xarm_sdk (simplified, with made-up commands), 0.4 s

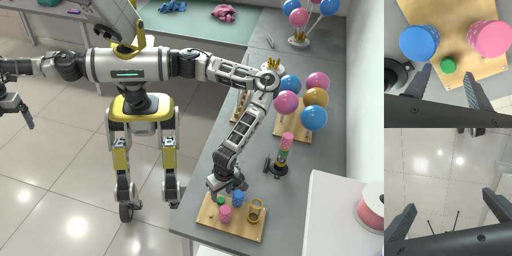R 283 -370 318, 0 0 -100, 0 100 0, 110. L 403 326 61, -1 0 -100, 53 -85 -1, 54. Base. Camera 1044 206 1030, -72 2 -70, 3 100 -1
right.set_servo_cartesian([282.7, -369.6, 318.2, -180.0, 0.0, -180.0])
right.set_gripper_position(850)
left.set_servo_cartesian([402.6, 325.8, 60.6, -179.7, 0.3, 31.8])
left.set_gripper_position(417)
base.move(0.0, 0.0, 0.0)

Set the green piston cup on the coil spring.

left.set_servo_cartesian([402.8, 325.6, 40.9, -180.0, -0.1, 31.8])
base.move(-0.2, 0.0, 0.0)
